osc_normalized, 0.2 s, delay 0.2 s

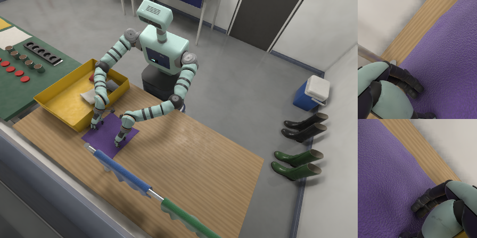R 689 -109 815, 0 0 -100, 100 -10 0, 33, tips 12 16 104, 18 63 105, 4 62 105. L 707 86 815, 1 0 -100, -100 10 -1, 33, tips 13 -17 104, 18 -63 105, 3 -63 105. Base. Camera 954 526 1832, -50 -17 -85, -47 88 10

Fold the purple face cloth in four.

[0.000, 0.000, 0.000, 0.000, 0.000, 0.000, 0.79, 0.006, 0.045, -0.013, 0.000, -0.034, -0.007, 0.000, -0.025, -0.007, 0.001, -0.004, -0.007, 0.000, 0.000, 0.000, 0.80, 0.004, -0.052, -0.013, -0.006, 0.038, -0.010, 0.000, 0.024, -0.004, 0.000, 0.000, 0.000]
